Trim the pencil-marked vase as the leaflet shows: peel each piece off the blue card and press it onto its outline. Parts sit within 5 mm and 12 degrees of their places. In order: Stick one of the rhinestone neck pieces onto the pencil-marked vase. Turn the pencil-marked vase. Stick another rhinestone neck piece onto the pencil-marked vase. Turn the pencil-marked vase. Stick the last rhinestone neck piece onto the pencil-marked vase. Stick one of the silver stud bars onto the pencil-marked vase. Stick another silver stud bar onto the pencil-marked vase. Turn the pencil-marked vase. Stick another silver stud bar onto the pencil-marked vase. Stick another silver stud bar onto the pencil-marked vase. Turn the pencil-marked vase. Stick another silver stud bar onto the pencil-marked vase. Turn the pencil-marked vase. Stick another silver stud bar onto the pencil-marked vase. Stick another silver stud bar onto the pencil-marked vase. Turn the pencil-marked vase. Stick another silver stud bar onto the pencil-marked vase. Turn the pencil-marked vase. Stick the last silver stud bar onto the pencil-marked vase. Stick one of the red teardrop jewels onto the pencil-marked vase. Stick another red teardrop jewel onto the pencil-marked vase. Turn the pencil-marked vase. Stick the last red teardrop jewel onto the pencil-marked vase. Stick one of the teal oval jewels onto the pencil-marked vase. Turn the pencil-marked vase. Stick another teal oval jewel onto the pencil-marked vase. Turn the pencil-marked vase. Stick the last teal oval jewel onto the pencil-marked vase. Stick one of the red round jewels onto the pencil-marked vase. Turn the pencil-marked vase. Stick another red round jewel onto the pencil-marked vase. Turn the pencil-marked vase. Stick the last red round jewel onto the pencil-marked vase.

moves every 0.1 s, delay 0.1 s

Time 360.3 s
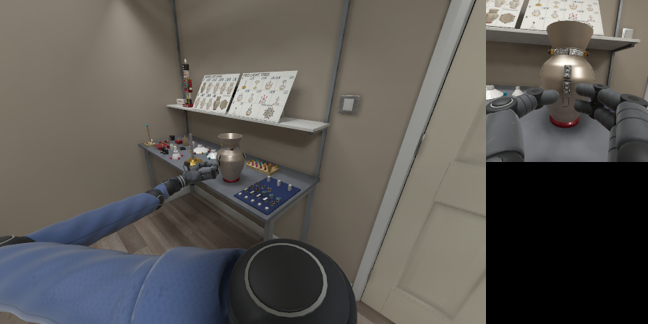C522 R458601486572486568569500427024t500476659i515522660m485522660e377584319 E428522

Rt500501500
hold
R500498498
R500498498
hold
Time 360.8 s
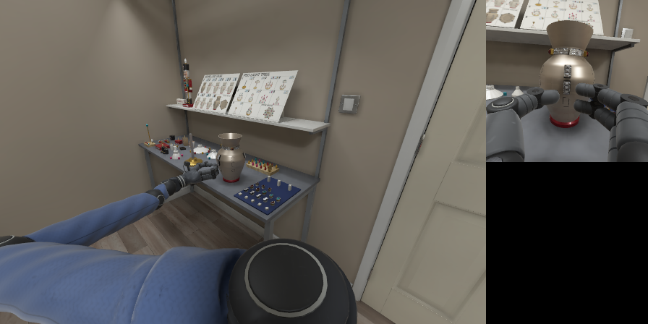C523 R458601486572486568568500427024t500476659i515523660m485523660e377584318 E428522

hold
R503484494494498500500t500491500i500508500m500508500
R505468489488496500500t500486504i500517507m500517507e492461487
R508452486482494501500t500483512i500519516m500519516e491447482
R510447488477492502500t500474517i500525516m500525516e494449484
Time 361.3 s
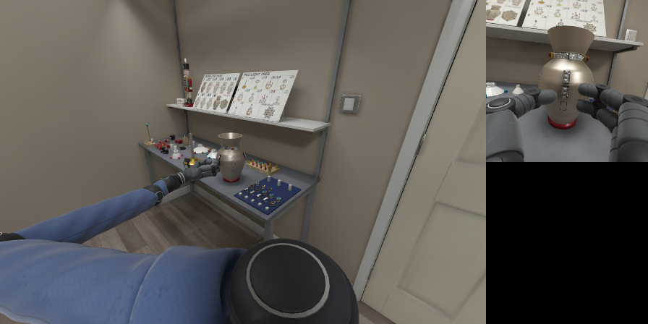C523 R459595484570492571570494429039t500469660i515530662m485530662e375577315 E428522

R511447494476491503500t500473513i500527510m500527510
R510452500476492504500t500472506i500527503m500527503
R510455507476492504500t500474501i500522500m500522501
R510458511476491505500t500480499i500518499m500519499
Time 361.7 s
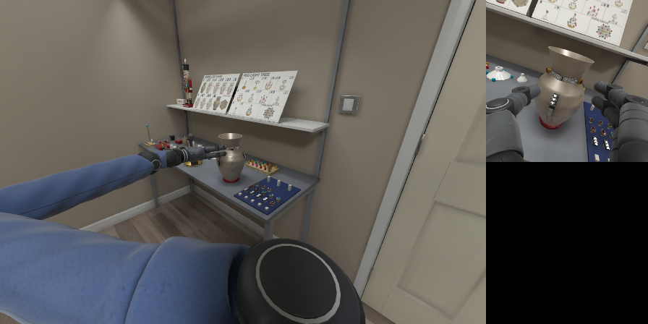C522 R462578482563514577577477441095t500441677i515559679m485559678e374551311 E428522

R510462515476490505500i500512499
R511465517476491506500t500494500m500506500
R512469520475490507500t500497500m500502500e543417543
R512471523475489507500t500499500i500501500e554418550
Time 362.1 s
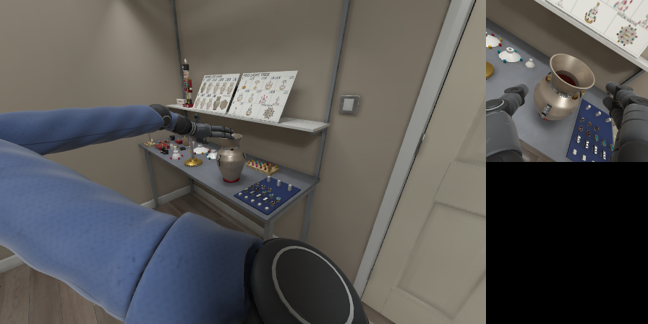C522 R467562489550547573586464464142t500417676i515581678m485581678e383518322 E428522

R513475524474489508500t500501500
R513480524474488508500
R513485523474488509500
R513489521475488509500
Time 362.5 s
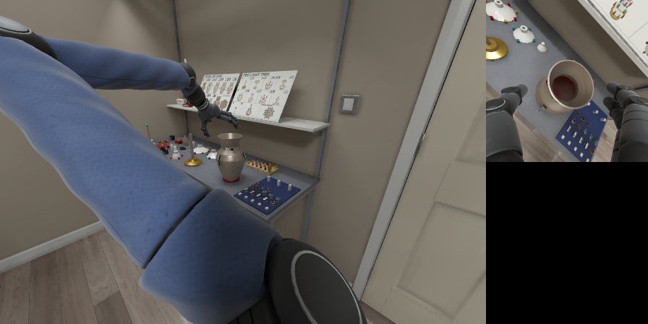C523 R471554498534575557593464492143t500416677i515582678m485582678e406487342 E428522

R513493518477488509500
R512497514478488509500
R511500511479488508500e589481557
R511503508480489508500
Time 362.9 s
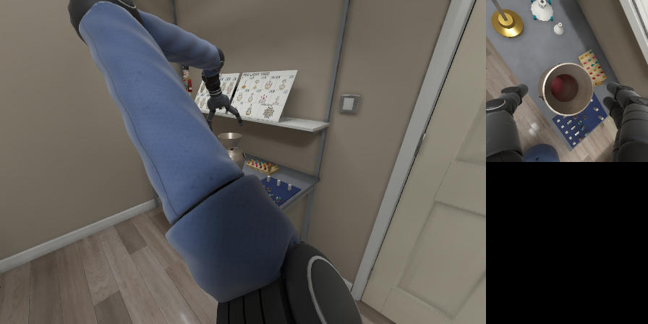C523 R474552505519592535596475515143t500416677i515582678m485582678e438471364 E428522

R510505505481489508500
R510506502484490507500
R508506500487492506500
R505504498491495504500
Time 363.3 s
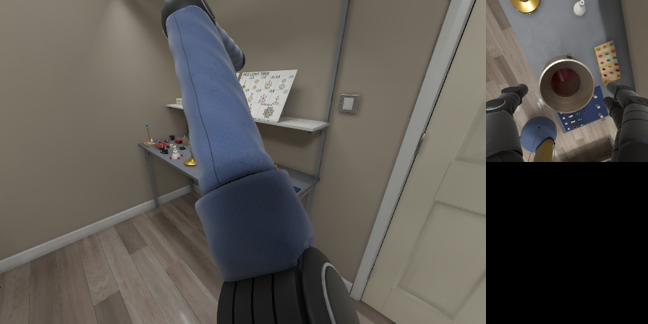C523 R478554507504600508592493538143t500416677i515582678m485582678e470468382 E428522

hold
hold
R499498497499500500500
R501499498
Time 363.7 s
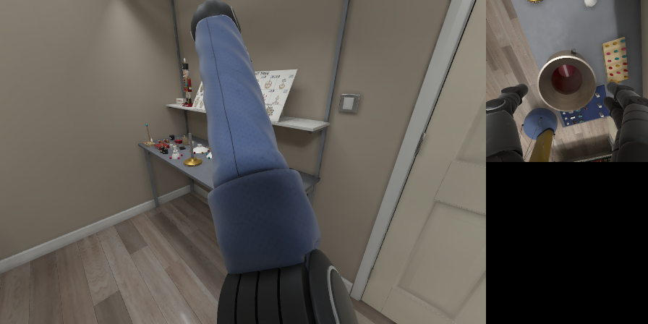C523 R479555507501600500591499542143t500416677i515582678m485582678e481469388 E428522

hold
hold
hold
hold
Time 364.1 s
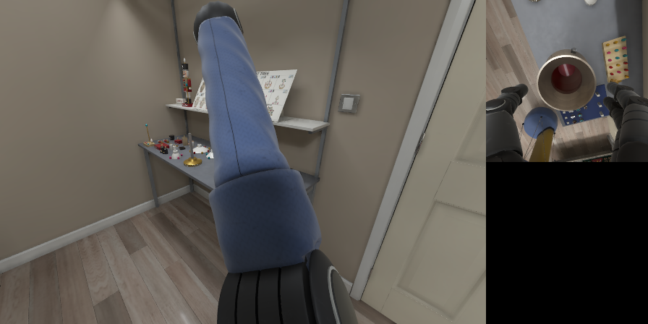C523 R480556507501600499590500543143t500416677i515582678m485582678e483470388 E428522

R500498498
hold
hold
hold
R501513498501500501500
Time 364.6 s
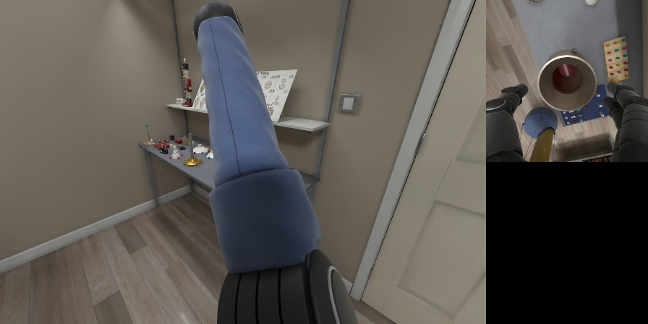C523 R479556507501600499591500543143t500416677i515582678m485582678e483469388 E428522

R501527498
R501529498
R501519499
R501508498
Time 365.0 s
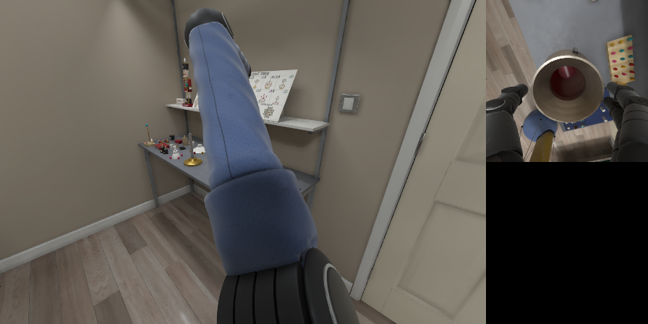C523 R480565507500600500591500542143t500416677i515582678m485582678e477472389 E428522

hold
hold
hold
hold
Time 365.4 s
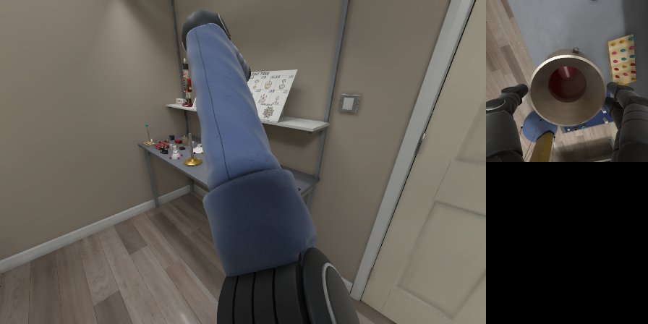C523 R479567506500600500591500543143t500416677i515582678m485582678e475473389 E428522

hold
R502499499
hold
hold
hold
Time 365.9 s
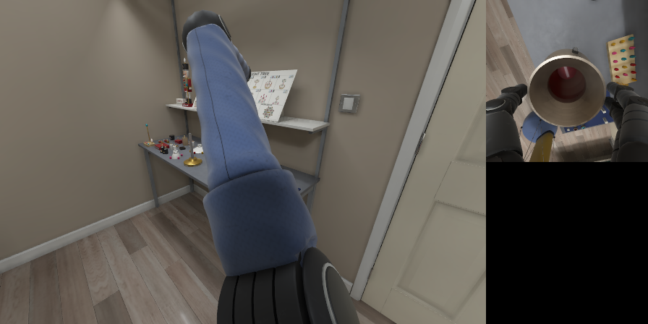C523 R480567507500600500591500543143t500416677i515582678m485582678e475473389 E428522

Rt500508500i500491500m500491500
Rt500512500i500487500m500488500
Ri500488500m500488500
Rt500507500i500495500m500495500
Rt500493500i500499500m500495500
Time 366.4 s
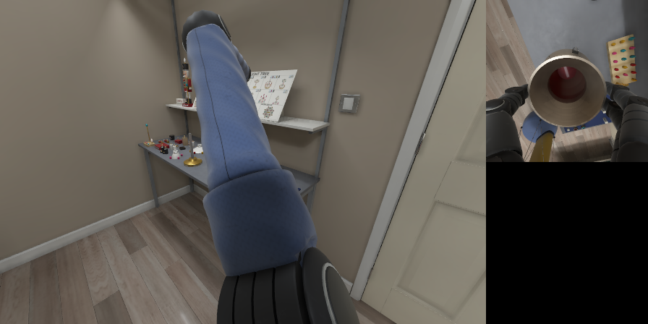C523 R480567507500600500590500543121t500426676i515570678m485570678e475473389 E428522

Rt500500502i500495501m500496501
Rt500508502i500491501m500492501
Rt500516502i500487501m500488501
Rt500515502
R500496498t500517502i500485501m500485501
R500495498500499500500
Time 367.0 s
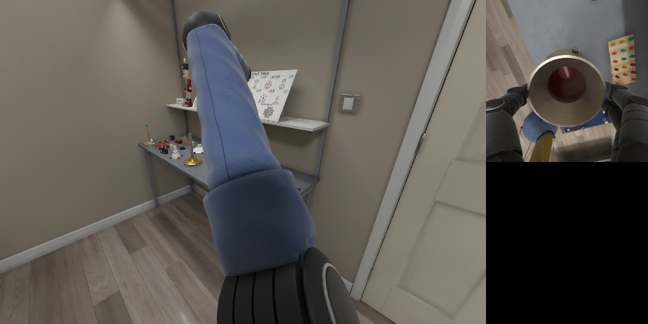C523 R480567507500600500590500543120t500425677i515568678m485568678e475473389 E428522

R500494498
R501493498
R501491497
R501491497501503500500
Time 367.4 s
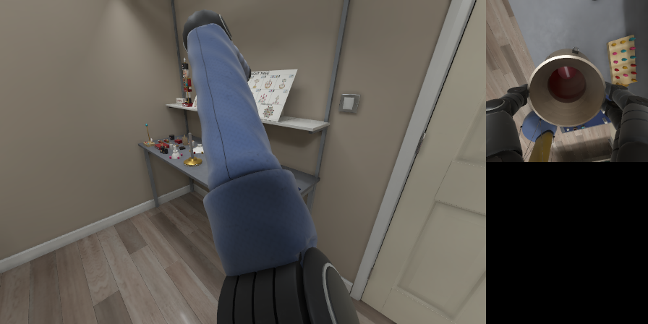C523 R480567506500600500590500543120t500424677i515567678m485567678e475473389 E428522

R500492498501508500500
R500494498500516500500
R501495499500525500500
R501492498500534500500
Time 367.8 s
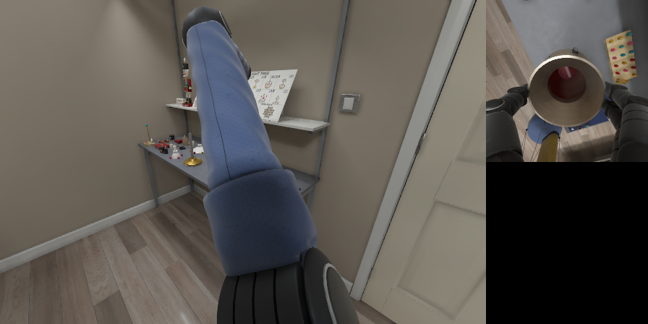C523 R480566506500600500595500532120t500424677i515567678m485567678e476472388 E428522

R501492498501540500500
R500492498501544500500
R500495498500545500500e517493499
R500495499500545501500
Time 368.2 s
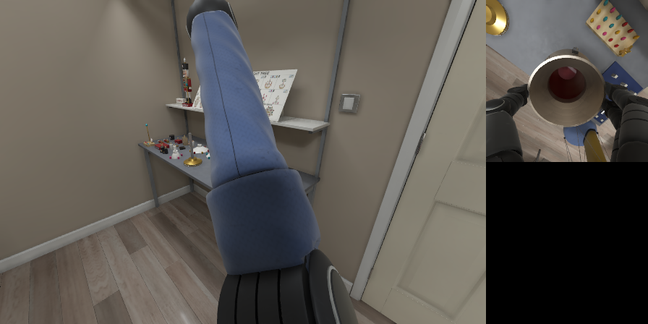C523 R480565506500600500597500477120t500424677i515567678m485567678e480467385 E428522

R501496498501546501500
R501495498501546500500
R500494498501545500500
R501494499500542500500
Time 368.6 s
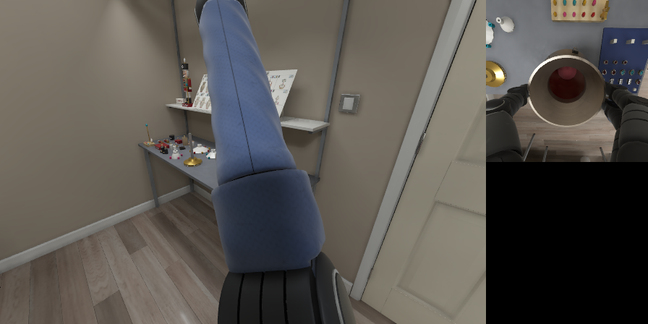C523 R480566506499600500562500421120t500424677i515567678m485567678e486462382 E428522

R501495498500537500500
R501496498500529500500
R500495499501520500500
R500495499501511500500
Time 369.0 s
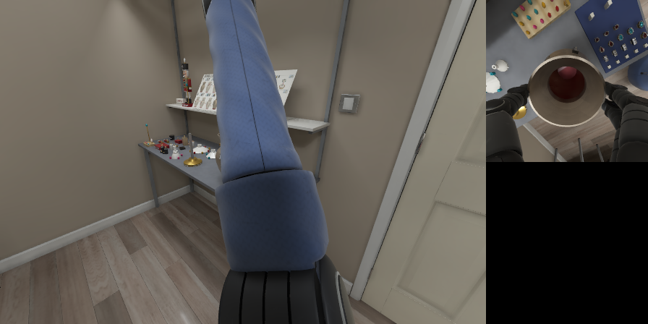C523 R480566506499600500512500401120t500424677i515567678m485567678e490460381 E428522

R500496498501504499500
R501497498
R501497498500500500500
R501497499
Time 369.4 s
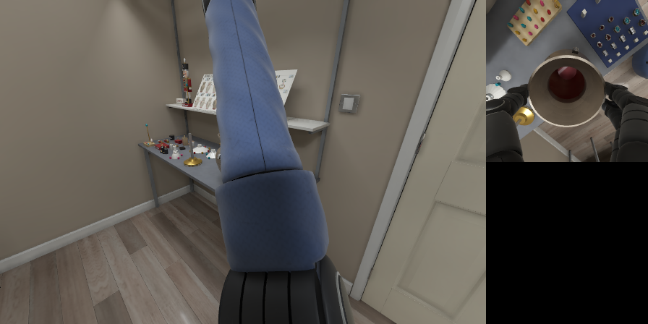C523 R480566506500600501501501400120t500424677i515567678m485567678e490460380 E428522

R501497499
R500497498
hold
R500496498
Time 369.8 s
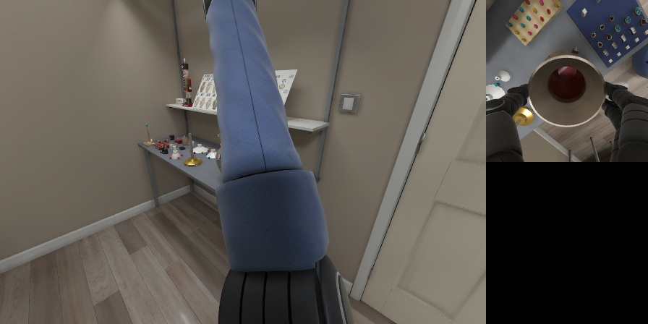C523 R480567506500600500501500400120t500424677i515567678m485567678e490460381 E428522

hold
hold
hold
R501495498
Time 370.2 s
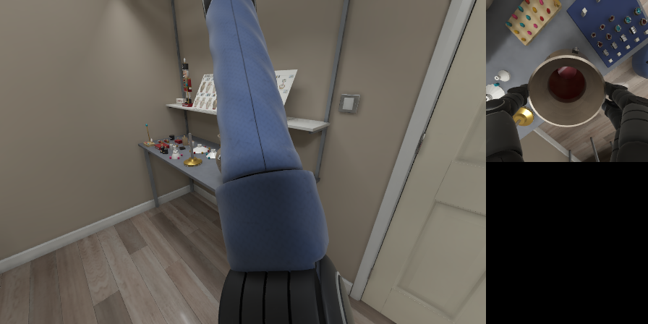C523 R480567506500600500501500400120t500424677i515567678m485567678e490460381 E428522

hold
hold
R501495498
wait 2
R501498498t500513502i500489501m500489501
R501498498500501500500t500504501i500496501m500496501
Rt500499500i500501500m500501500
R501497499500500500500t500498500i500502500m500502500
R501491499t500498500i500503500m500503500
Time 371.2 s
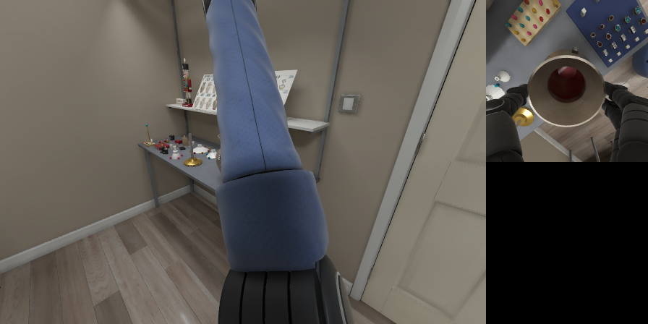C523 R480567506500600500500500400123t500422677i515568678m485568678e490460381 E428522

R501483498t500497500i500504500m500504500
R500474498t500495500i500512500m500512500
R500471498t500495500i500512500m500513500
R500480499t500499500i500507500m500508500
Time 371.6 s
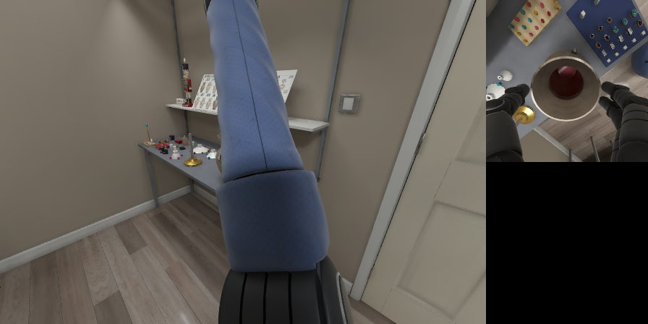C523 R480562506500600501501501400134t500418677i515575678m485575678e491459380 E428522

Rt500502500i500501500m500501500
Rm500497500
hold
R503496496t500505500i500496500m500497500
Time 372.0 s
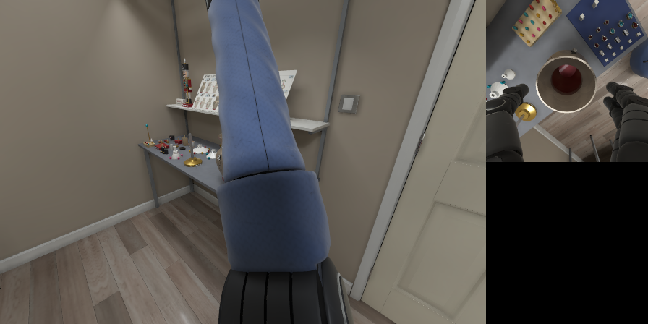C523 R480557507500600500501500400141t500418677i515582678m485582678e492458380 E428522

R510490489502500497500t500511500i500488500m500490500
R519485480503500493500m500489500
R530483465504500488500t500507500i500489500m500489500
R538488454504499485500t500505500i500489500m500489500
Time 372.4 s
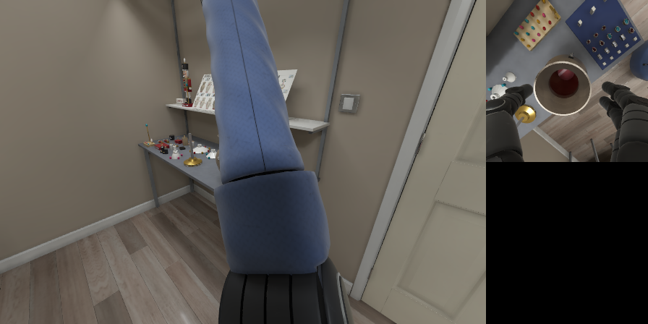C523 R483555503504600502501502400122t500427677i515572678m485572678e488454374 E428522

R540499448503497486500t500505500i500488500m500489500e446488459
R538512447502495487500t500506500i500489500m500489500e449496466
R536526449500493490500t500507500i500488500m500489500e452503475
R530536451498491492500t500508500i500488500m500489500e455510484
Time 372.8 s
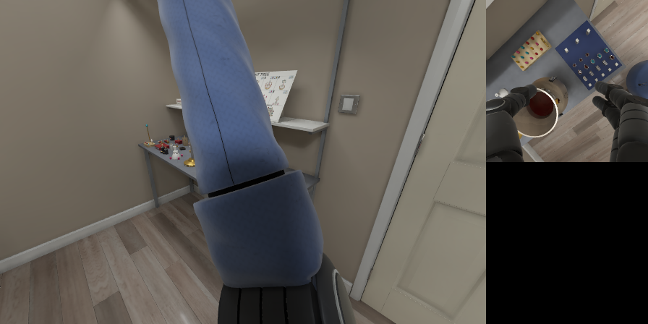C523 R498553486520598508504507400105t500433677i515560678m485561678e468447356 E428522

R524545455497489494500t500509500i500488495m500488497e463513493
R518550459496487496500t500509500i500488489m500488491e471515500
R511555465495485499500t500509499i500487483m500488485e480516510
R505559472494483502500t500509498i500489487m500489485e488518519
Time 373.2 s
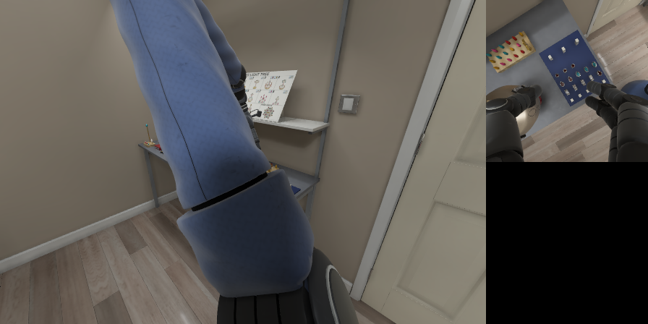C523 R509569467528595510519505402080t500443677i515544675m485546677e453450349 E428522

R499563481494481504500t500511491i500490493m500490491e497519528
R492563490494479506500t500512486i500490498m500490496e505520535
R484561501494477509500t500512485i500488500m500490499e513522543
R478555511494477510500t500511490i500495500e520524547
